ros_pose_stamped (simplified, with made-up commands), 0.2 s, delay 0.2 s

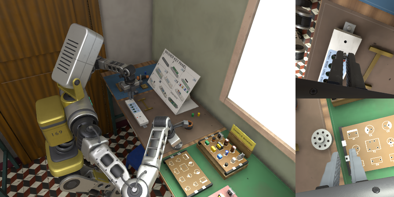R 427 -311 134, 43 0 -90, 0 -100 0, 17. L 395 189 70, 0 0 -100, 99 13 0, 7. Base. Camera 27 -795 932, 34 69 -64, 90 -45 0
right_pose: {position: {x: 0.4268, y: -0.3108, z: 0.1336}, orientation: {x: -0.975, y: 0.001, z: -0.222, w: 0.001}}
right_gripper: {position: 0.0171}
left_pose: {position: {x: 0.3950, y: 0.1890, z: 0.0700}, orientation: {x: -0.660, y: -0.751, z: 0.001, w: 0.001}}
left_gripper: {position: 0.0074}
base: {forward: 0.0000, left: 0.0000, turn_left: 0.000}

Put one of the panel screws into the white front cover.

right_pose: {position: {x: 0.4271, y: -0.3109, z: 0.1338}, orientation: {x: -0.975, y: 0.001, z: -0.222, w: 0.001}}
left_pose: {position: {x: 0.3908, y: 0.2041, z: 0.0628}, orientation: {x: -0.625, y: -0.781, z: 0.001, w: 0.001}}
left_gripper: {position: 0.0002}
